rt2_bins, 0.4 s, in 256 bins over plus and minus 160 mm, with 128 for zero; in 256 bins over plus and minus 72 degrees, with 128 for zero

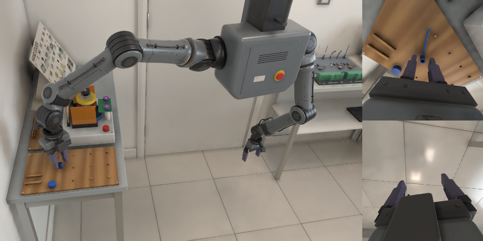R 170 -271 378, 0 0 -100, 11 -99 0, 94. L -15 811 842, -5 -3 -100, 41 -91 1, 32. Base. Camera -1006 815 1777, 71 -35 -61, -39 -92 8

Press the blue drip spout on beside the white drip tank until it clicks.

0 128 128 128 128 128 128 0 128 128 117 128 128 128 169 128 128 128
